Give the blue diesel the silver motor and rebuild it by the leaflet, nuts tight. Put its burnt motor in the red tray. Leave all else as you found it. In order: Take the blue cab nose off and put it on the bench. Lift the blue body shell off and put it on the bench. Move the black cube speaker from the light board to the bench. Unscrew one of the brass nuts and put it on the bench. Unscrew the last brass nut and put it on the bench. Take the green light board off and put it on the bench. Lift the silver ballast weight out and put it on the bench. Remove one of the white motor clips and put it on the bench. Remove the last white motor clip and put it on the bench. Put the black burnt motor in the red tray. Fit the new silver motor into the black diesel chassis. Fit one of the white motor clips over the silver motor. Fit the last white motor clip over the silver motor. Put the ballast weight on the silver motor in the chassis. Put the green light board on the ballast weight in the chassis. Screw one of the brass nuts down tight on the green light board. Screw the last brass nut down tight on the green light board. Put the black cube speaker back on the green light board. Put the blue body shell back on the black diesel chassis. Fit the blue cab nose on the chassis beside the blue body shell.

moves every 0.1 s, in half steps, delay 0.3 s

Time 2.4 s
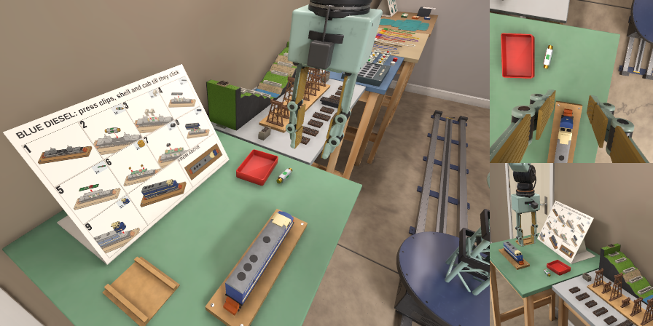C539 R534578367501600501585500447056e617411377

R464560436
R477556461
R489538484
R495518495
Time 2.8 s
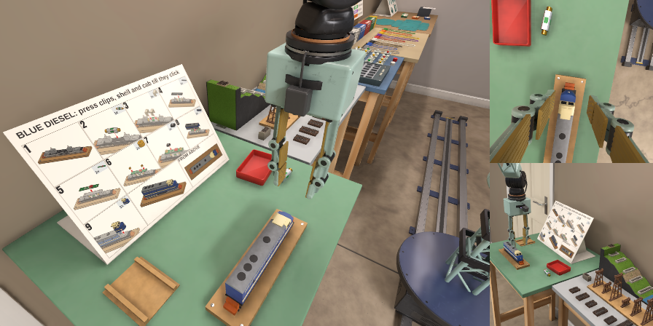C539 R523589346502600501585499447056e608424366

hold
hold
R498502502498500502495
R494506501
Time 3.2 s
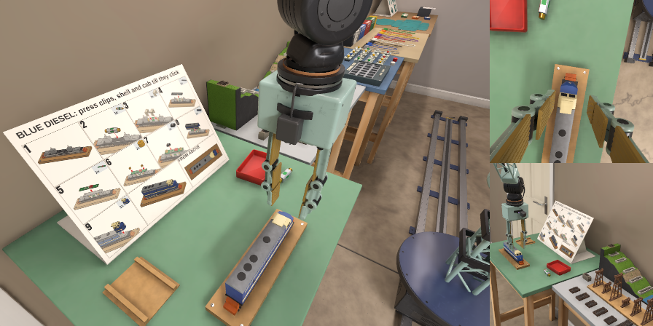C539 R521596342501600501585500447056e604431362

R487512504500502500500
R489528502
R496542501500502500500
R500544500
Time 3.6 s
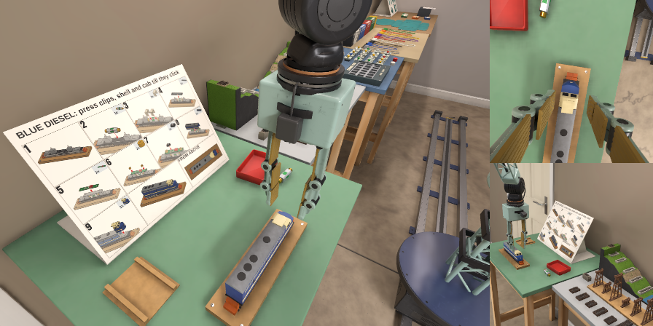C539 R520597343500600500585500447052e604430363

R500540500
R500536500
R500530500
R500518500
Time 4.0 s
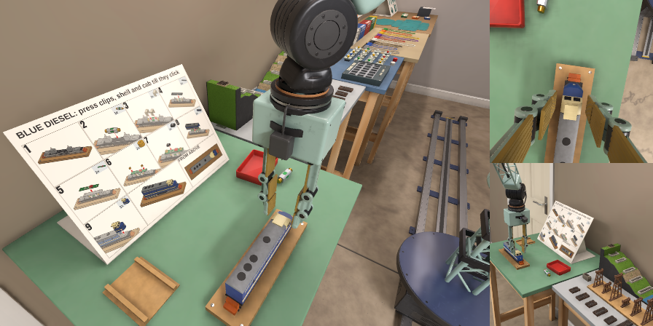C539 R519605343501600500584500446051e600436362

R500510500
hold
hold
hold
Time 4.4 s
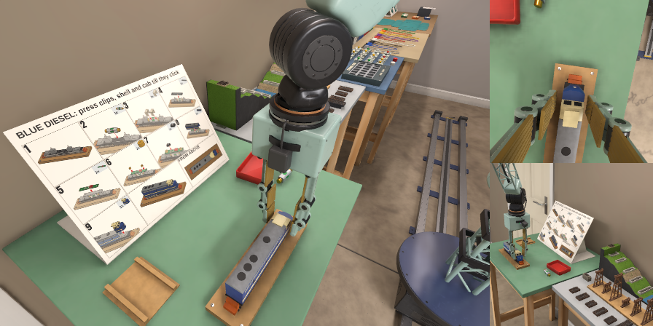C539 R519610343500600500584500446051e598440362

R500500500500500502477
R500500500
hold
hold
hold
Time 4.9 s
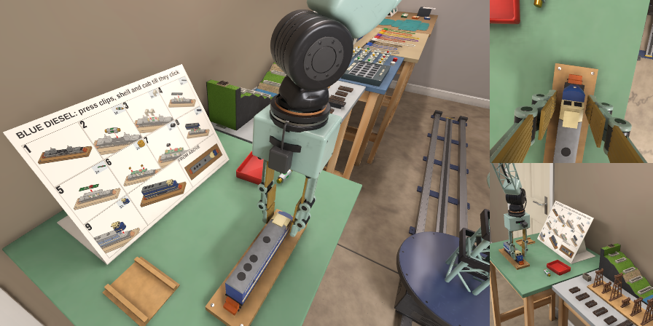C539 R519611343500600500584500446051e598440362

hold
R498500500500500500494
hold
hold
hold
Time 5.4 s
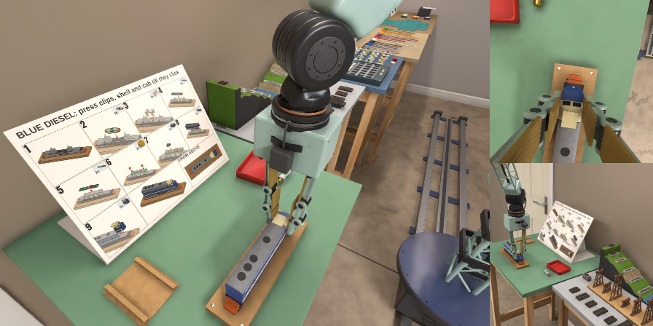C539 R519611343499600500584500446034e598440362

hold
R500476502
R500450502
R500422500
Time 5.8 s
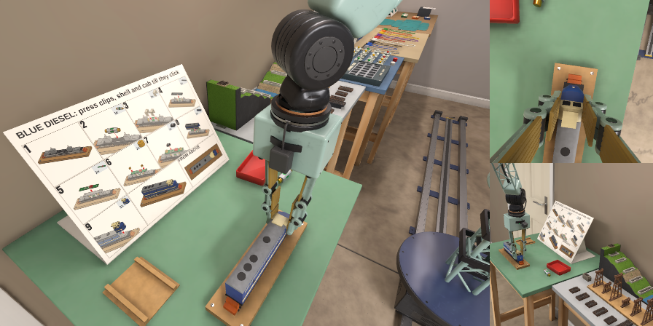C539 R519611343500600499584500446034e598440362

R503416505
R520448532
R539494561
R545538574
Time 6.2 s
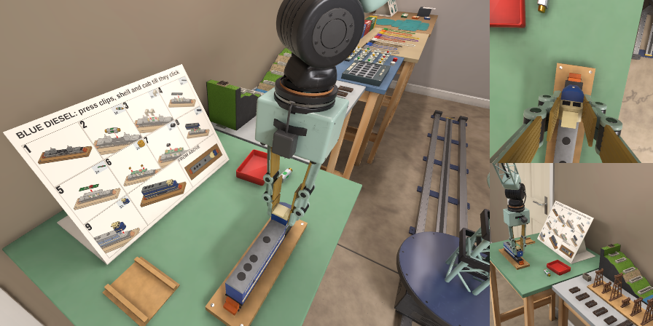C539 R519601343498600499584501446034e602433363

R545556570
R539570561
R533574551
R522564535502500498500
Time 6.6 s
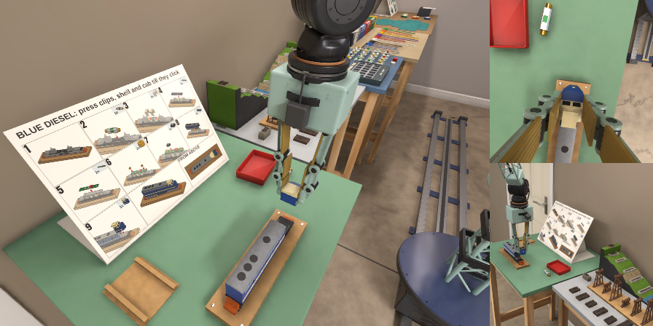C539 R526597353499600499584501446034e606426369

R513550519
R505528505
hold
hold
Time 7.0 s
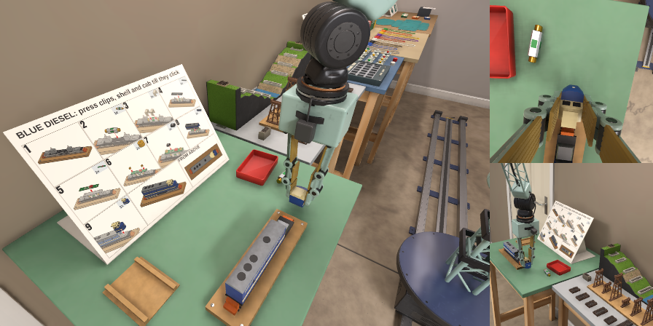C539 R532611364499600499584500446034e601431375

R500500500
R500502500
R500508500
R500514500
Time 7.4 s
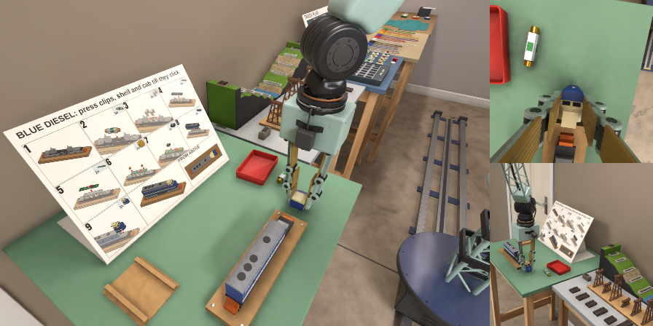C539 R533616365500600500584500446034e599434375

R500514500
R500510500
hold
R500504500500500500517
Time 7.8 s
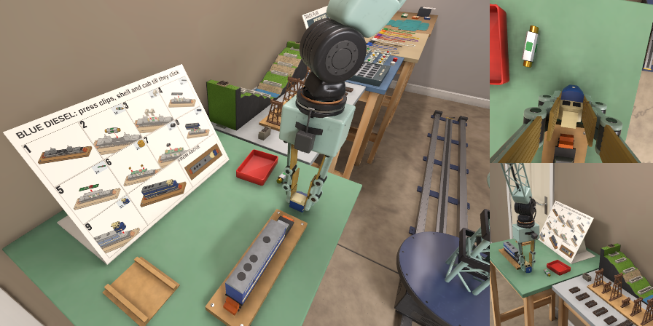C539 R533617365500600500584500446034e599435375

hold
hold
hold
hold
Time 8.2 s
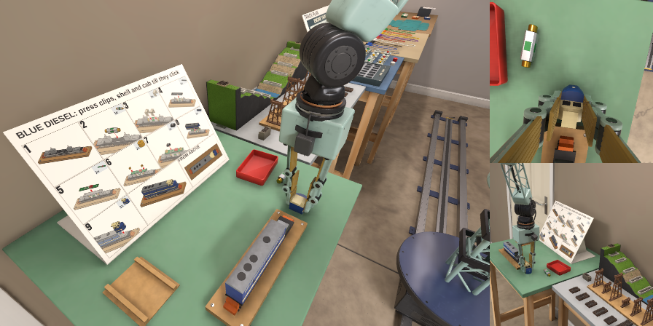C539 R533619365500600500584500446035e598436375

hold
R494482489
R483462474
R467454449
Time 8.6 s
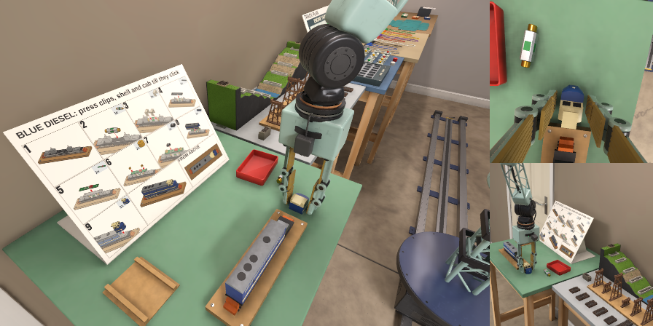C539 R533619365500600500584500446051e598436375

R455462428
R445472416
R443476414
R444480412
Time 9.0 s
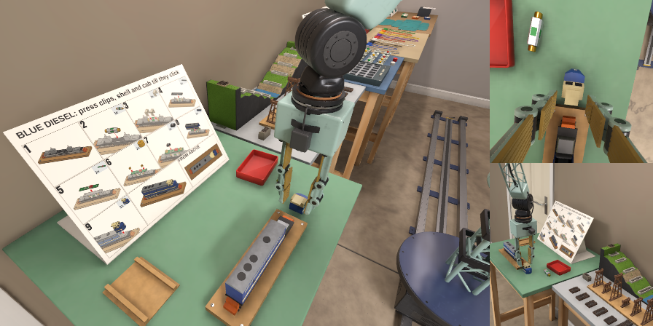C539 R528612357500600499584500446051e600434371

R442480411
R444480412
R447480418
R458478435
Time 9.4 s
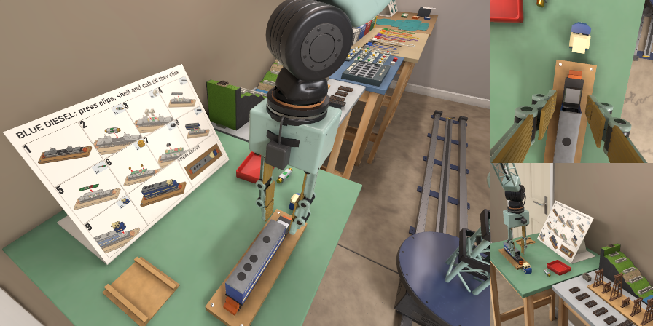C539 R516606339501600500584499446051e599439361

R472478456
R486486479
hold
R500502500
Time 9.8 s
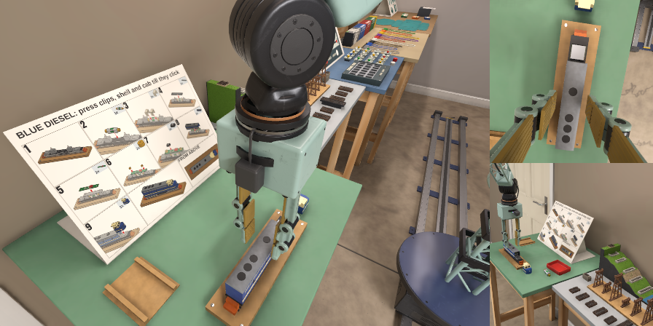C539 R506601323501600501584500446051e597447351

hold
R500502500
R500522500
R500542500
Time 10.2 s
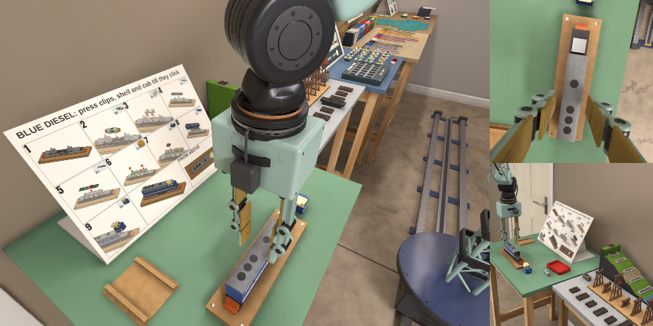C539 R505600321500600500584500446051e597447350

R500546500
R500534500
R498518500
R498510500
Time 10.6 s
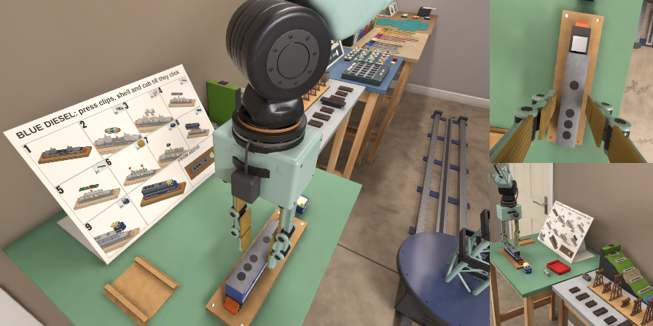C539 R505606321500600500584500446051e596449350

R500504500
hold
R500500500500500502476
hold
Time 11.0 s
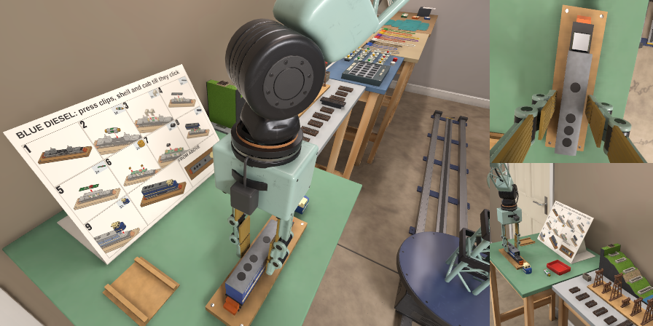C539 R505610321500600500584500446051e594453350

hold
hold
hold
hold
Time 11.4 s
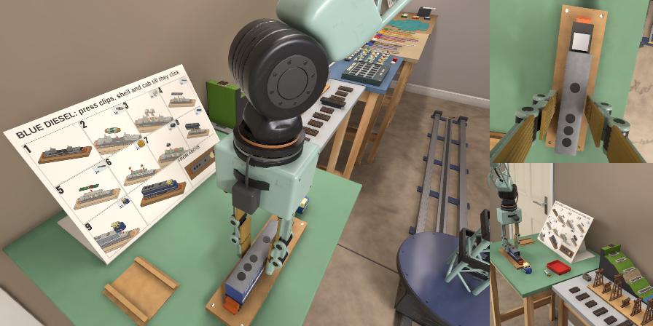C539 R505610321499600499584500446049e594452350

hold
R500500500500500500492
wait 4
R500478502
R500452502
R500420502
R495416507
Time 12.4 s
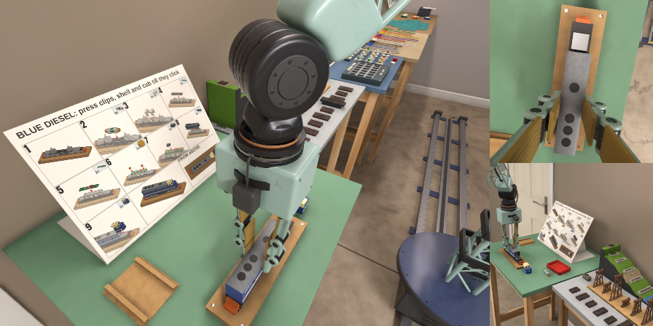C539 R505610321499600499584500446033e594452350

R472442531
R444480556
R429514570
R429526572
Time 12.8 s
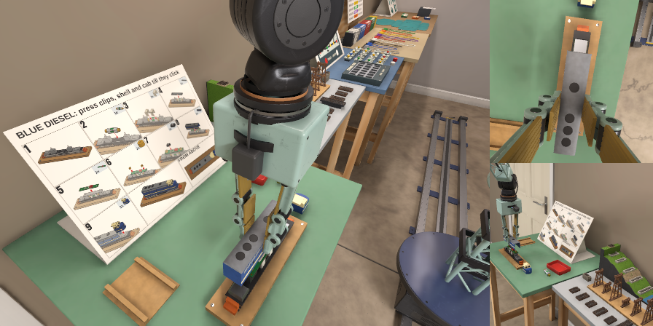C539 R504594323498600499584501446033e599443352

R431530572
R431536570
R432540568
R434546567
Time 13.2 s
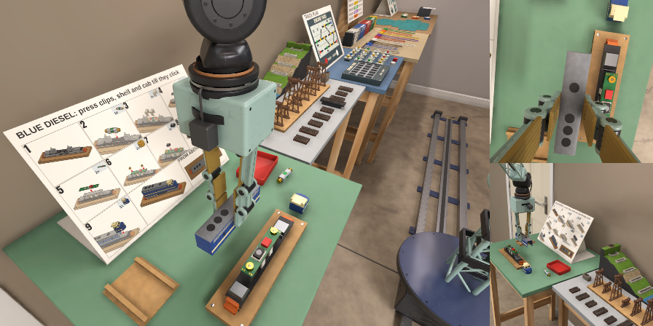C539 R490595337501600499584498446033e591453360

R438554565
R444558556
R459554541
R477546524
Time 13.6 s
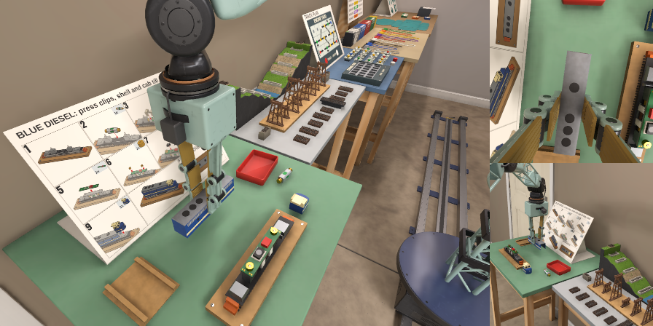C539 R478603350501600499584498446033e583469368

R490528510
hold
hold
hold
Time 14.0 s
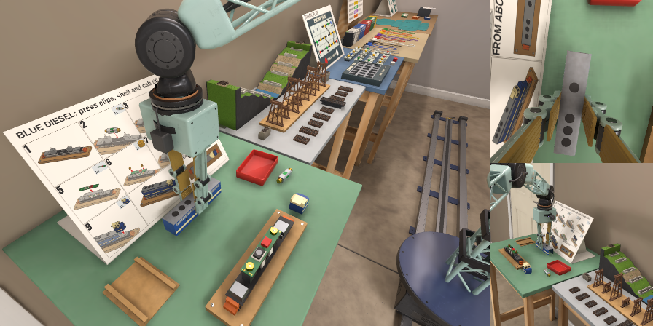C539 R469614359501600499584499446033e577484374

R500508502
R500514502
R500516500
R500510500500502500500
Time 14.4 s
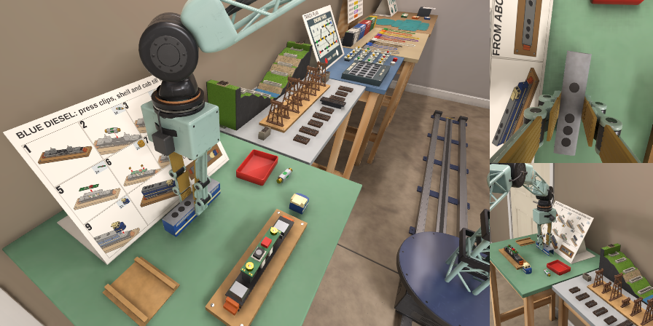C539 R469615359499600499584500446033e577484373

R500506500
R500504500500500500517
hold
hold
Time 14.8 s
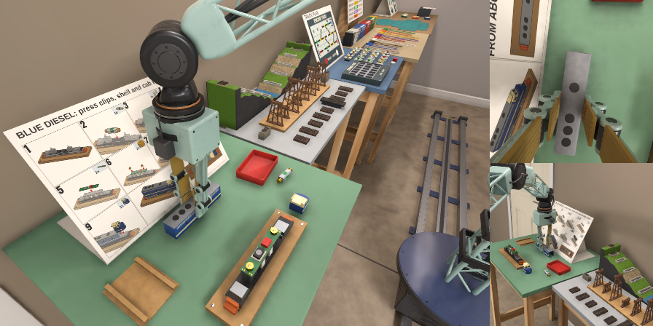C539 R469617359500600499584500445033e577486373

hold
hold
hold
R500474500
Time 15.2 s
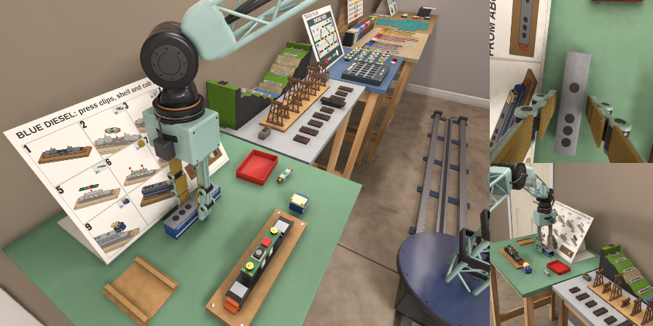C539 R469618359500600499584500446051e577486373

R500446500
R505416495
R515408487
R538424463
R559448438500500498475
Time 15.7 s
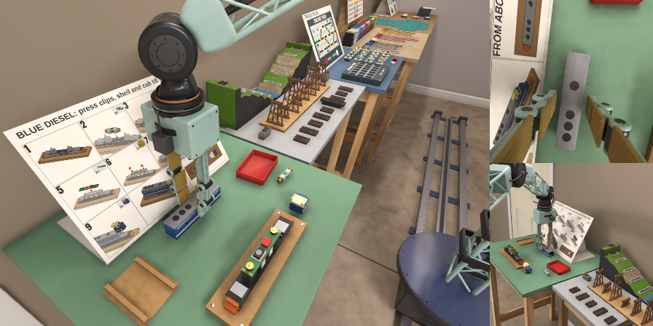C539 R469612359499600499584500446051e578482374

R572474422
R576486421
R578498422
R577508421501500496500
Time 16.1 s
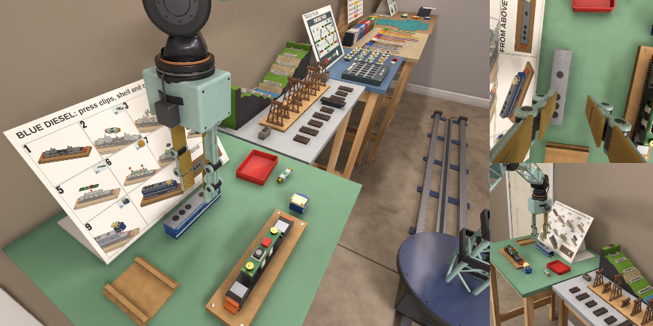C539 R474598354498600499584501445051e584464370

R575514421
R571520426
R556524444
R538526463
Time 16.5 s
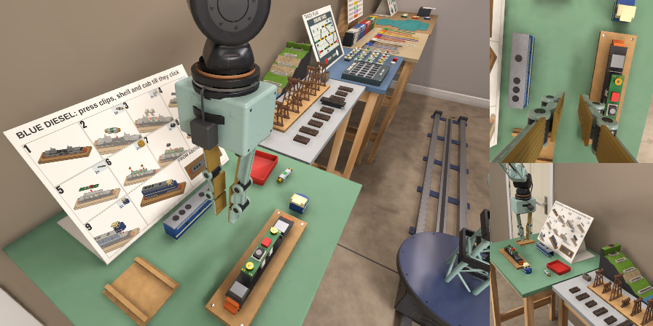C539 R493596335498600500584502445026e592450359

R518518481
hold
hold
hold
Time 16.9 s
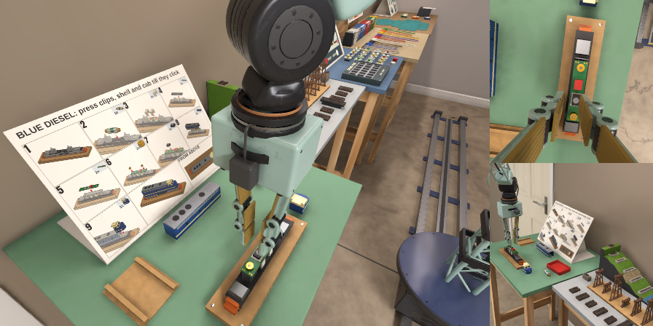C539 R504600323498600500584502445026e597447351

R500514500
R500524500
R500524500
R500510500
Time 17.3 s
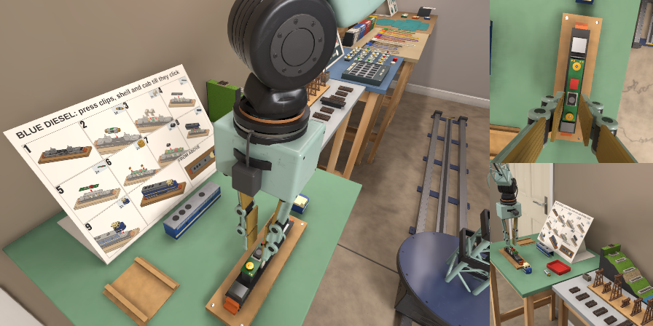C539 R505601322499600500584500446026e597447350

hold
R498500500500500500483
hold
hold
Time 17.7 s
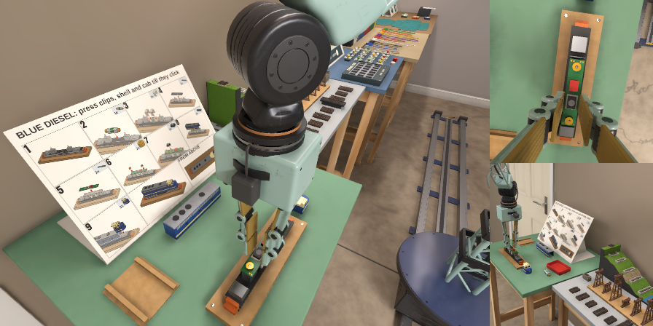C539 R506606322500600500584500446026e595450350

hold
hold
hold
hold
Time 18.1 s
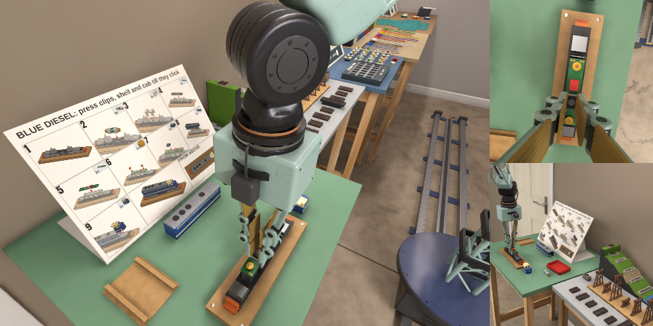C539 R505606321500600500584500446013e595450350

hold
R498482502
R490466500
R462468495
R435492489
R421526489
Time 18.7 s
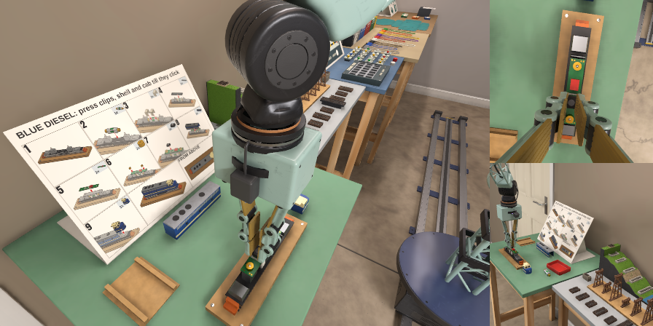C539 R505605322500600500584500446013e596449350

R423546489
R431562489
R443568491
R462562495
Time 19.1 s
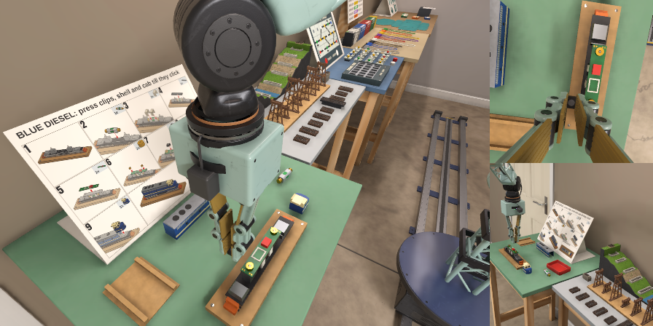C539 R494601320502600500584499446013e591459350

R480548498
R492526498
hold
hold
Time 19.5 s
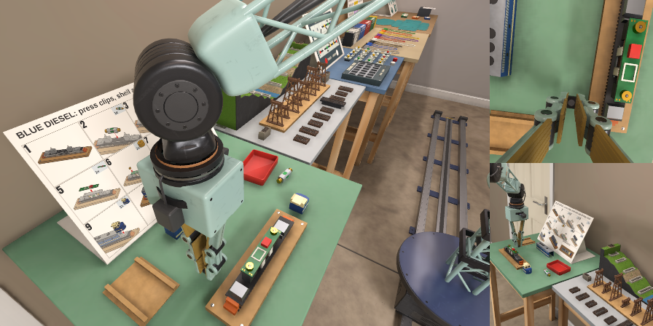C539 R482614318502600500584498446013e583481349

hold
R502510502
R502518502
R500518500
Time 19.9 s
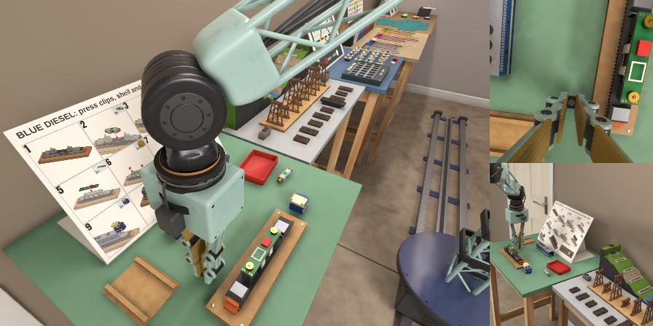C539 R481617318500600500584500446013e583482349

R500508500
R500502500
R500502500500500502513
hold
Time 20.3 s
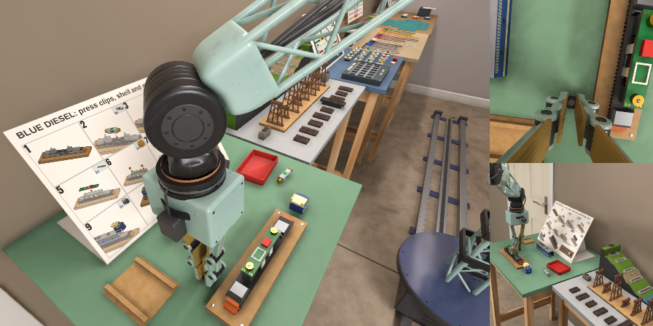C539 R481620318500600500584500446013e583484349

R500500500500500500500
R500502500
hold
hold
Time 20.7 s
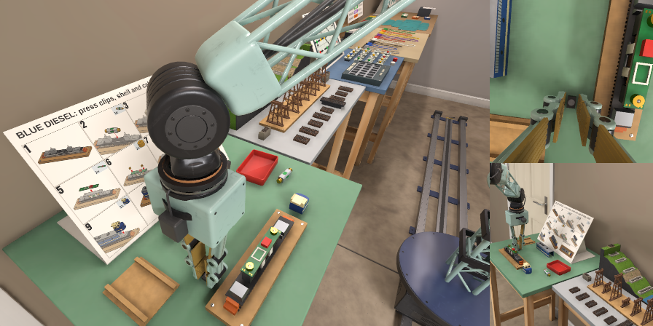C539 R481620318499600500584500446021e583483349

R502476500500502500500
R508450500500504500500
R525422495500514500497
R547418491500526500500
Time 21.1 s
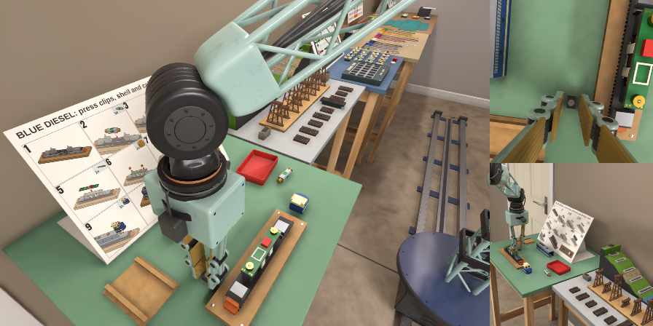C539 R481621318500600500584500446026e583484349

R569424489500538498500
R582440487500544498500
R570478487501538496500
R549508491501526494500
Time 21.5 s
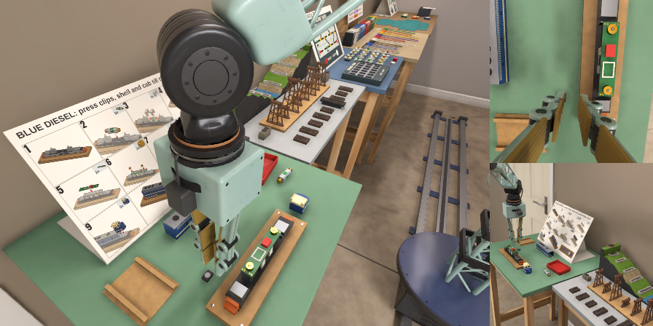C539 R488605317498600499575501434023e588468349

R521520496501512494500
R508510500
hold
hold
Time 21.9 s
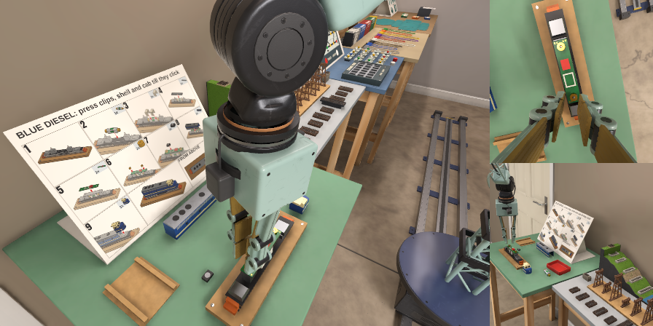C539 R501601315498600500557501418023e596451347

hold
hold
R500514500
R500526498500502500500
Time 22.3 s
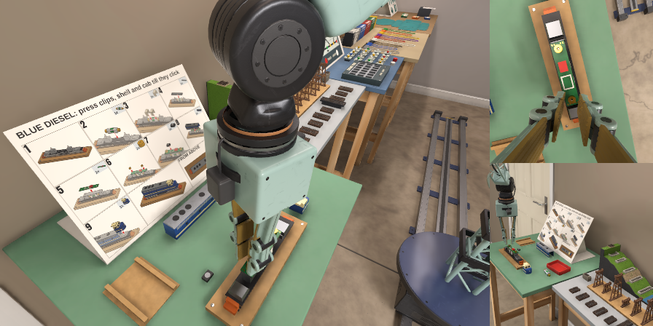C539 R501602315500600500557500418023e595452347

R500524498
R500510500
hold
R500502500500500500484
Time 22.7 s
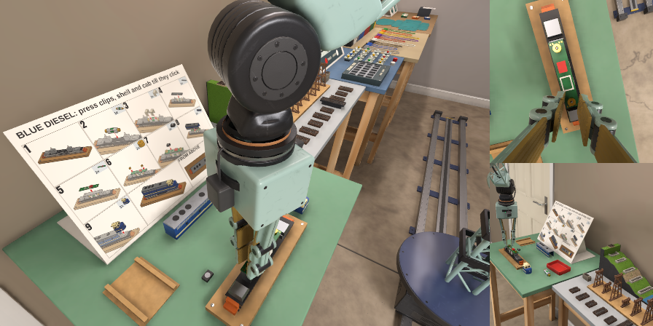C539 R501605315500600500556500417023e594454347

hold
hold
hold
hold
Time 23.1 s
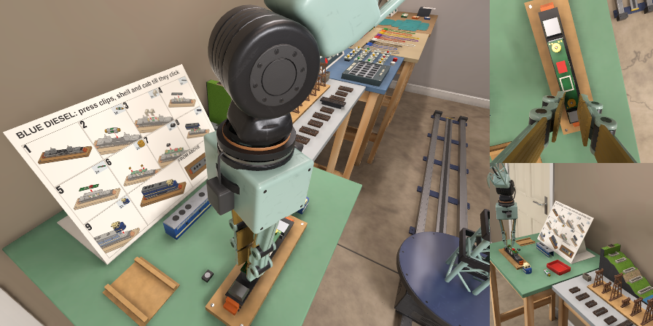C539 R501606315500600500556500417023e594455346

hold
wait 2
R500500500500470500500
R500500500500440500500
R500500500500428500500
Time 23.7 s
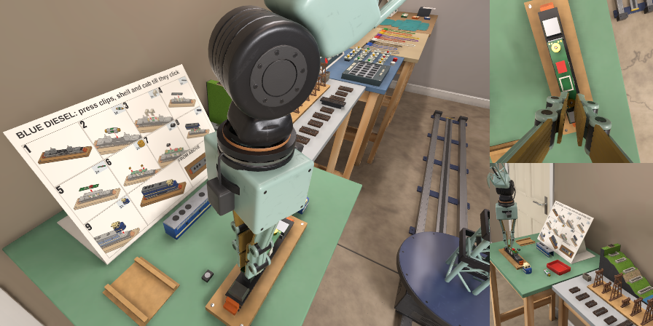C539 R501606315500600500556500417012e594455346

R500500500500428500500
R500500500500428500500
R500500500500434500510
R500500500500458500504
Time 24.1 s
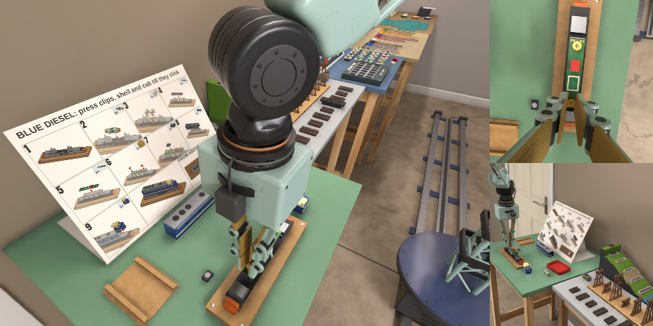C539 R501606315500600500585500448012e594455346

R500498502500488500500
R500498512500514500500
R500498522500530500500
R509498516500538500500
